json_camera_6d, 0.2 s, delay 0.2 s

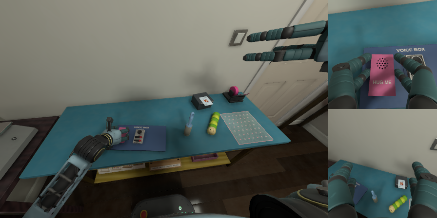R 245 -151 255, -47 -37 80, 87 -33 36, 112, tips 19 -66 131, 19 66 131, -19 66 131, -19 -66 131. L -226 118 579, 6 -6 100, 100 7 -6, 42, tips 19 30 131, 19 -29 131, -19 -32 131, -19 32 131. Base. Camera 558, 0 -69 -73
{"right": {"position": [0.245, -0.151, 0.255], "rotation": [-0.130, -0.871, -0.474, 0.872, -0.328, 0.363], "gripper": 0.112, "thumb": [0.019, -0.066, 0.131], "index": [0.019, 0.066, 0.131], "middle": [-0.019, 0.066, 0.131], "ring": [-0.019, -0.066, 0.131]}, "left": {"position": [-0.226, 0.118, 0.579], "rotation": [0.068, -0.996, -0.063, 0.996, 0.072, -0.059], "gripper": 0.042, "thumb": [0.019, 0.030, 0.131], "index": [0.019, -0.029, 0.131], "middle": [-0.019, -0.032, 0.131], "ring": [-0.019, 0.032, 0.131]}, "base": [0.000, 0.000, 0.000]}

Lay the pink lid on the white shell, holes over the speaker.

{"right": {"position": [0.246, -0.151, 0.255], "rotation": [-0.131, -0.870, -0.475, 0.872, -0.329, 0.363], "gripper": 0.112, "thumb": [0.019, -0.066, 0.131], "index": [0.019, 0.066, 0.131], "middle": [-0.019, 0.066, 0.131], "ring": [-0.019, -0.066, 0.131]}, "left": {"position": [-0.174, 0.107, 0.570], "rotation": [0.043, -0.997, -0.061, 0.998, 0.046, -0.044], "gripper": 0.043, "thumb": [0.019, 0.030, 0.131], "index": [0.019, -0.030, 0.131], "middle": [-0.019, -0.027, 0.131], "ring": [-0.019, 0.027, 0.131]}, "base": [0.000, 0.000, 0.000]}
